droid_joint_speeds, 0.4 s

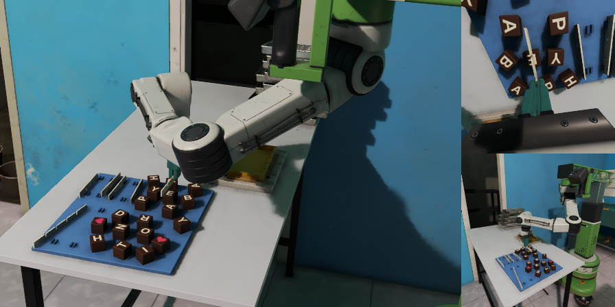R joints -53 71 94 110 -71 -92 35, 726 -40 74, 0 -1 -100, 100 -4 0, 1. Torso joints 387. Base. Camera 289 1256 811, 20 -87 -45, -97 -24 4

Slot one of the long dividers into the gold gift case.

[0.48, -0.18, 0.03, 0.38, 0.16, -0.17, -0.88, 1.00, 0.006, 0.000, 0.000, 0.000]
